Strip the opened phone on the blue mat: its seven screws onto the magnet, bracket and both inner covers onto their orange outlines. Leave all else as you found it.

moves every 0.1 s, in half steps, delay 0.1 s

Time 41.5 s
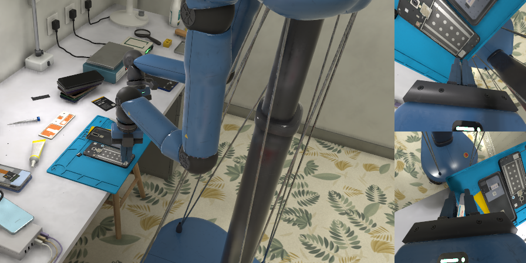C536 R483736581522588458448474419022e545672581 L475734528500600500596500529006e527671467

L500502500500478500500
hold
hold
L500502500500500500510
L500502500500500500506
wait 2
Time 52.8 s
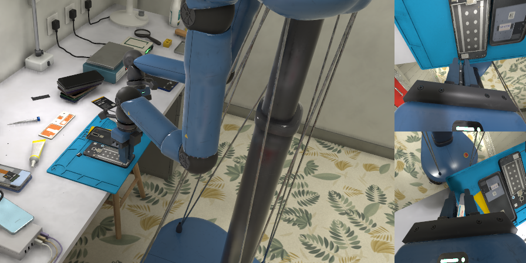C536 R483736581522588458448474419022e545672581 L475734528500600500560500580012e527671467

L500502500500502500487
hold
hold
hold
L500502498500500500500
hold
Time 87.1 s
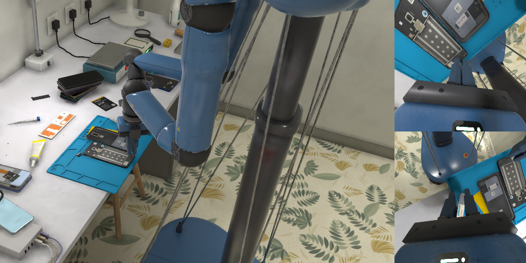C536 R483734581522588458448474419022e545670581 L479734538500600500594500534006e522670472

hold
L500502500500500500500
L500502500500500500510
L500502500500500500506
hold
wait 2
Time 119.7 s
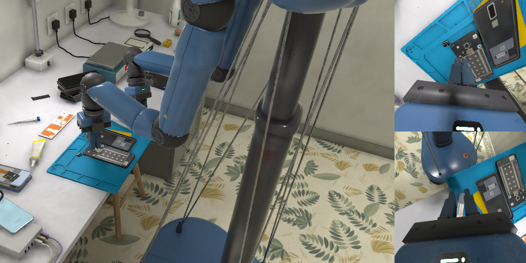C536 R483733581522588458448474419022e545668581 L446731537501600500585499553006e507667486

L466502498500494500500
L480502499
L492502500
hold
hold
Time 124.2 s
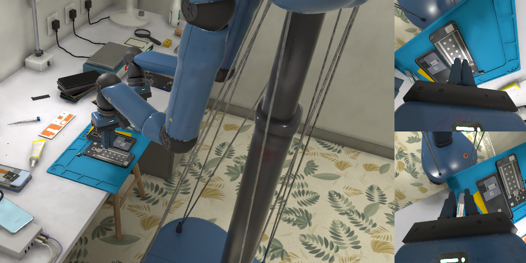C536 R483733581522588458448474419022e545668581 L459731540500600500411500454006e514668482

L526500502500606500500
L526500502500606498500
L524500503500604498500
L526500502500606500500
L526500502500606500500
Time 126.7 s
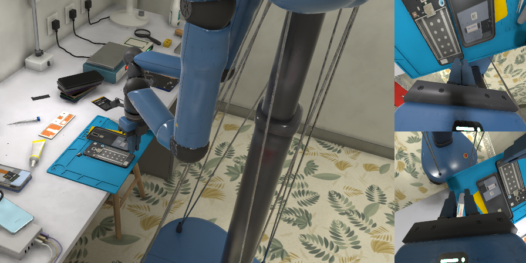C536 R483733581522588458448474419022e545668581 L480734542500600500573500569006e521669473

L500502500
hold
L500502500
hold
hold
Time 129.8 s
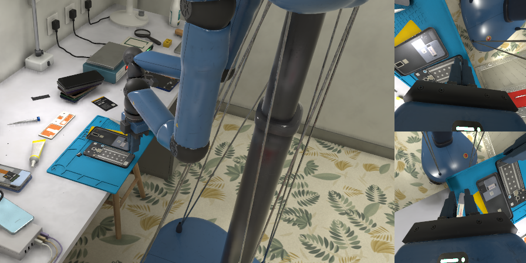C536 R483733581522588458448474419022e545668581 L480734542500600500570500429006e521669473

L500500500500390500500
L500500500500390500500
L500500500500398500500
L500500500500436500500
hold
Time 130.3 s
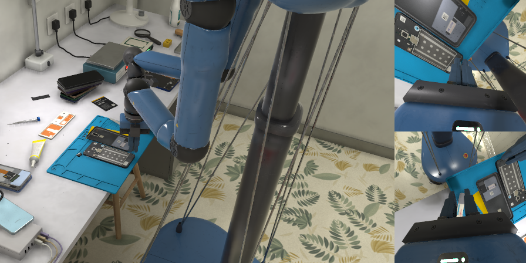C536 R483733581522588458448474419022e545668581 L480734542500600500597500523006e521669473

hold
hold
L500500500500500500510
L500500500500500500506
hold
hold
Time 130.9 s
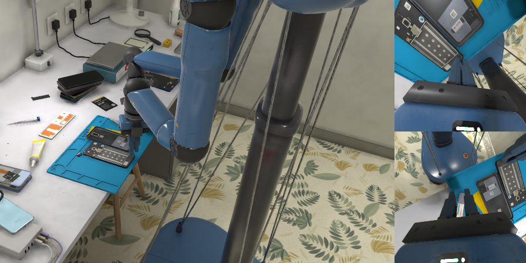C536 R483733581522588458448474419022e545668581 L480734542500600500595500532013e521669473

L500502500500524500500
L500502500500568500500
L502502500500600500500
L502502500500610500500
L500502500500612500500
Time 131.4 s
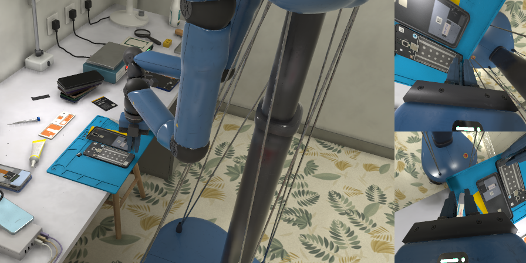C536 R483733581522588458448474419022e545668581 L480734542500600500599500488012e521669473

L500502498500612500500
L500502498500610500500
L500502500500610500500
L500502500500610500500
L500502500500612500500
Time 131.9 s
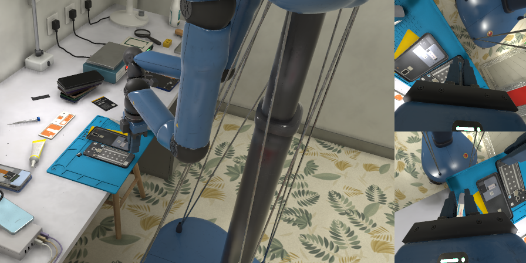C536 R483733581522588458448474419022e545668581 L480734542500600500540500408012e521669473

L500502498500612500500
L500502498500610500500
L500502500500610500500
L500502500500612500500
L500502500500612500500
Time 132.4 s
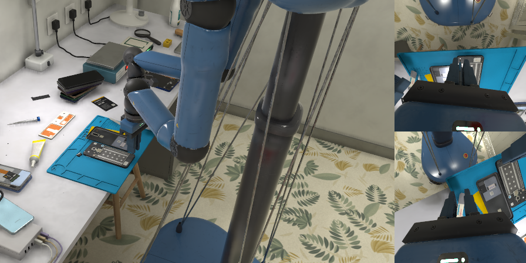C536 R483733581522588458448474419022e545668581 L480734542500600500441500419012e521669473

L502502500498610500500
L502502500498610500500
L500502498500610500500
L500502498500612500500
L500502500500612500500
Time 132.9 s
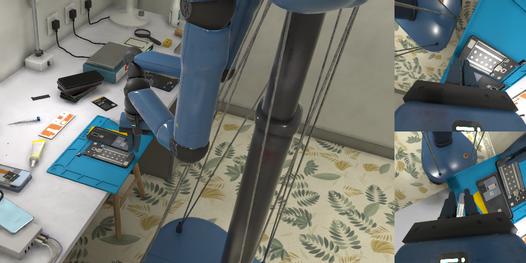C536 R483733581522588458448474419022e545668581 L480734542500600500401500511012e521669473

L500502500500610500500
L500502498500610500500
L500502498500612500500
L500502500500612500500
L500502500500610500500
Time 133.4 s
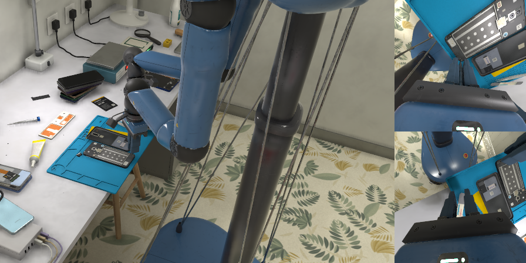C536 R483733581522588458448474419022e545668581 L480734542500600500460500592012e521669473

L500502500500610500500
L500502500500610500500
L500502500500610500500
L500502498500586500500
L500502498500542500500
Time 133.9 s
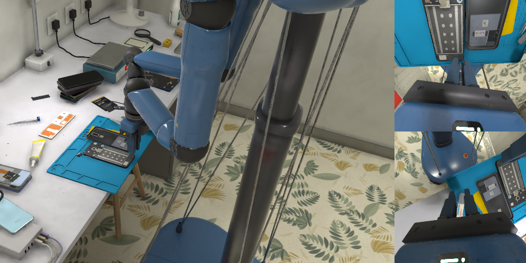C536 R483733581522588458448474419022e545668581 L480734542500600500559500581012e521669473

hold
L500502500500502500500
L502502500500500500487
hold
hold
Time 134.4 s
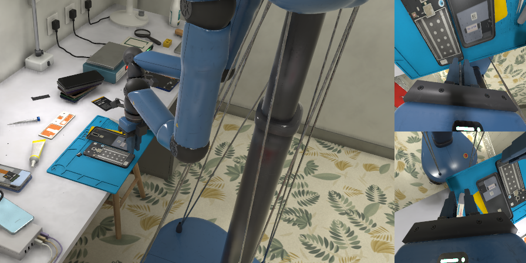C536 R483733581522588458448474419022e545668581 L480734542500600500573500569012e521669473

hold
hold
hold
L500502500500476500500
L500502500500430500500
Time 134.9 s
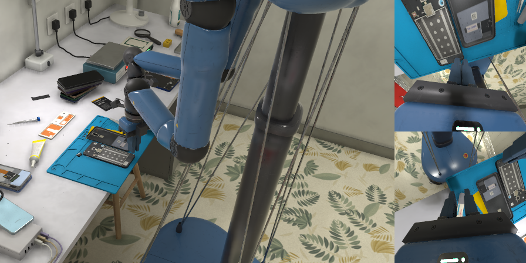C536 R483733581522588458448474419022e545668581 L480734542500600500573500569006e521669473

L500502500500400500500
L500502500500390500500
L500502500500388500500
L500502500500388500500
L500502500500390500500
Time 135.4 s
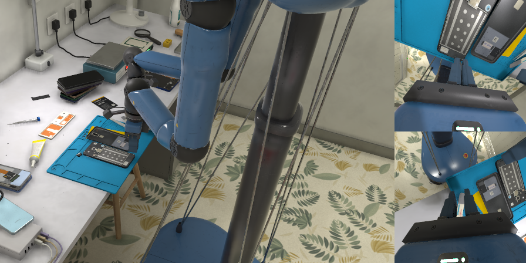C536 R483733581522588458448474419022e545668581 L480734542500600500495500600006e521669473

L500502500500390500500
L500502500500388500500
L500502500500388500500
L500502500500388500500
L500502500500388500500
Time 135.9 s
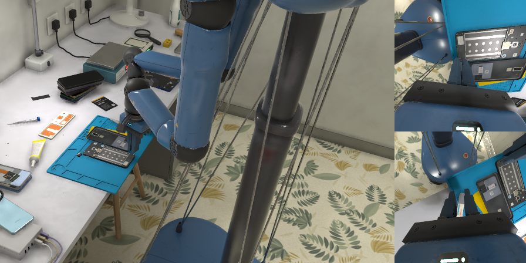C536 R483733581522588458448474419022e545668581 L480734542500600500411500546006e521669473

L500502500502390500500
L500502500502390500500
L500502500500388500500
L500502500500388500500
L502502500500388500500
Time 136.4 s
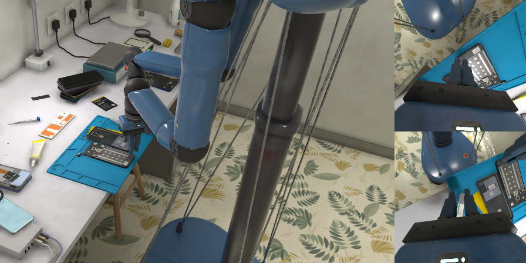C536 R483733581522588458448474419022e545668581 L480734542500600500416500446006e521669473

L502502500500388500500
L500502500502390500500
L500502500502390500500
L500502500500388500500
L500502500500388498500
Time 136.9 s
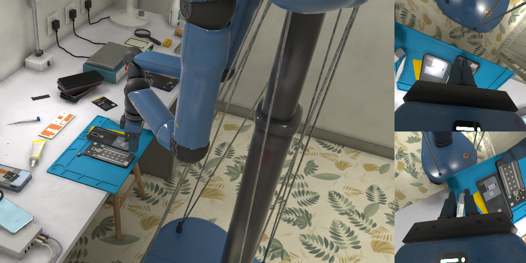C536 R483733581522588458448474419022e545668581 L480734542500600500503500400006e521669473

L500502500502390500500
L500502500500388500500
L500502500500388500500
L500502500500388500500
L502502500500390500500
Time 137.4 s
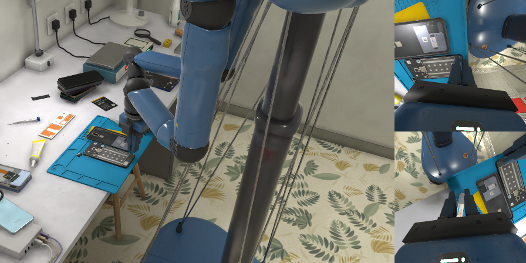C536 R483733581522588458448474419022e545668581 L480734542500600500588500453006e521669474

L500502500500390500500
L500502500500414500500
L500502500500456500500
hold
hold
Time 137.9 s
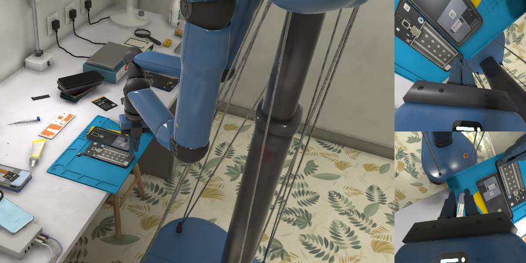C536 R483733581522588458448474419022e545668581 L480734542500600500595500531006e521669474

L500502500500500500510
L500502500500500500506
hold
hold
L500502500500508500500
L500502498500546500500
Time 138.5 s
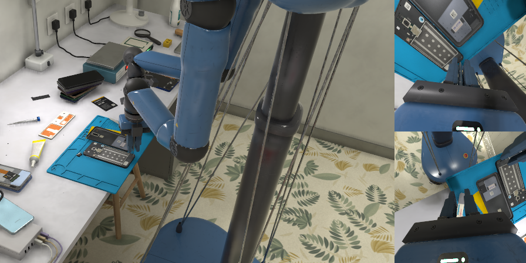C536 R483733581522588458448474419022e545668581 L480734542500600500595500532012e521669474

L502502498500588500500
L502502500500608500500
L500502500500610500500
L500502500500610500500
L500502498500612500500
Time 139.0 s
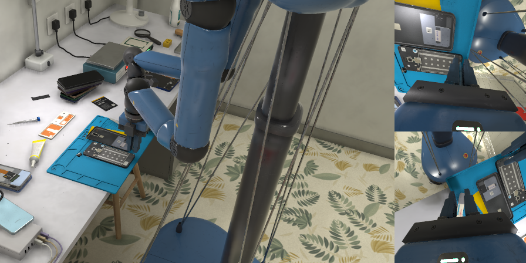C536 R483733581522588458448474419022e545668581 L480734542500600500591500458012e521669473

L500502498500612500500
L500502500500610500500
L500502500500610500500
L500502500500612500500
L500502498500612500500
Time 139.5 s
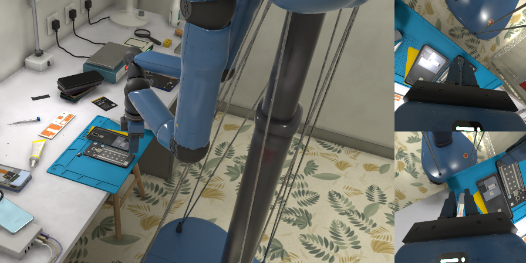C536 R483733581522588458448474419022e545668581 L480734542500600500510500400012e521669473

L500502498500610500500
L500502500498610500500
L500502500498610500500
L500502500500610500500
L500502498500612500500
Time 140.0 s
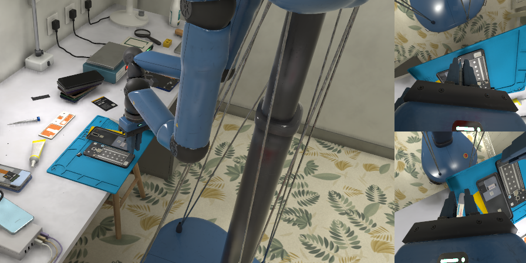C536 R483733581522588458448474419022e545668581 L480734542500600500419500442012e521669473

L500502498500612500500
L500502500500610500500
L500502500500610500500
L500502500498612500500
L500502500498612500500
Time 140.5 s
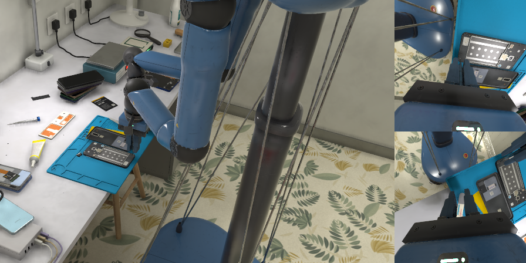C536 R483733581522588458448474419022e545668581 L480734542500600500409500541012e521669473

L500502500500610500500
L502502498500610500500
L502502498500612500500
L500502498500612500500
L500502500500610500500
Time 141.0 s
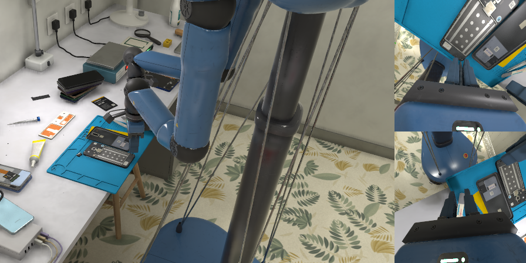C536 R483733581522588458448474419022e545668581 L480734542500600500500500600012e521669473

L500502500500610500500
L500502500500604500500
L500502498500564500500
L500502498500524500500
hold
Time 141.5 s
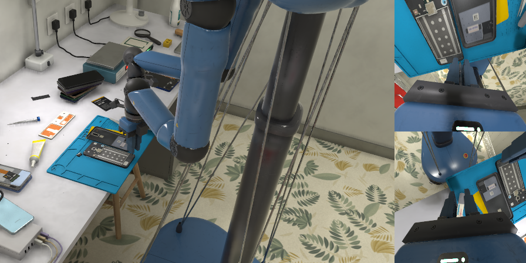C536 R483733581522588458448474419022e545668581 L480734542500600500571500570012e521669473

L500502500500500500487
hold
hold
hold
hold
hold
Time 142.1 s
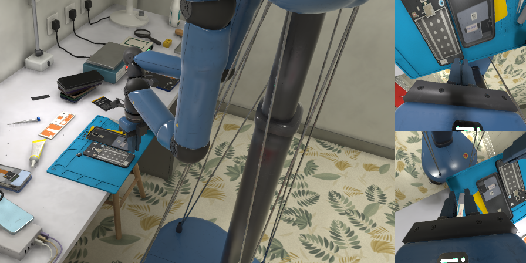C536 R483733581522588458448474419022e545668581 L480734542500600500573500569007e521669473

L500502500500492500500
L500502500500454500500
L500502500500412500500
L500502500500394500500
L500502500500390500500
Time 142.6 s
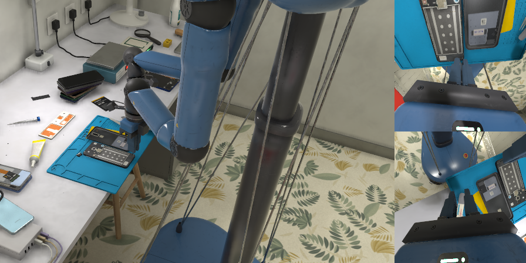C536 R483733581522588458448474419022e545668581 L480734542500600500546500589006e521669473

L500502500500388500500
L500502500500388500500
L500502500500390500500
L500502500500390500500
L500502500500388500500
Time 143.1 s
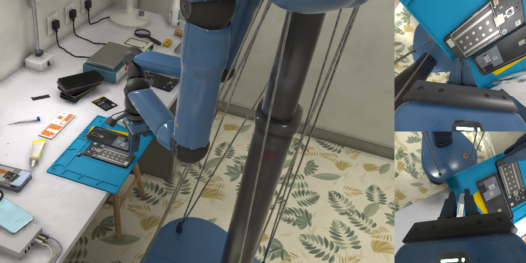C536 R483733581522588458448474419022e545668581 L480734542500600500446500584006e521669473

L500502500500388500500
L500502500500388500500
L500502500500388500500
L500502500502390500500
L500502500502390500500
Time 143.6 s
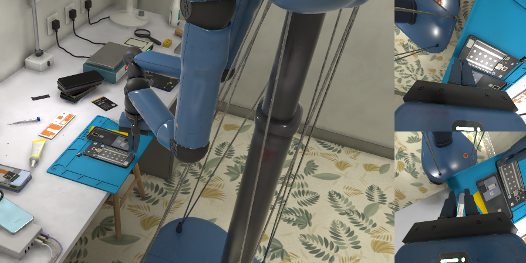C536 R483733581522588458448474419022e545668581 L480734542500600499400500495006e521669474

L500502500500388500500
L500502500500388500500
L500502500500390500500
L500502500502390500500
L500502500502388500500
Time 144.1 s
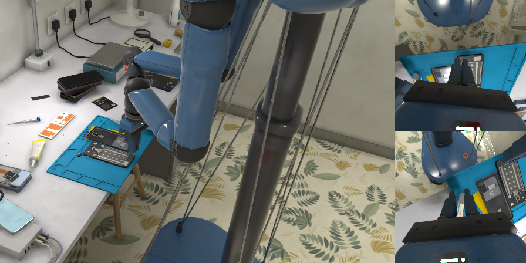C536 R483733581522588458448474419022e545668581 L480734542500600500453499412006e521669473

L500502500500388500500
L500502500500388500500
L500502500500388500500
L500502500500388500500
L500502500500390500500
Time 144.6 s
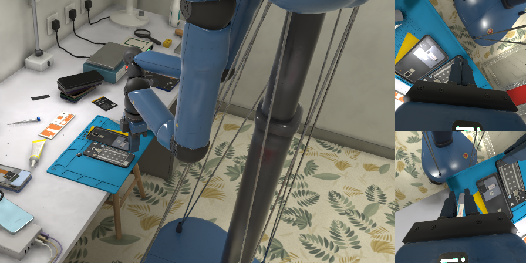C536 R483733581522588458448474419022e545668581 L480734542500600500553500415006e521669473

L500502500502390500500
L500502500502388500500
L500502500500388500500
L500502500500396500500
L502502500500436500500
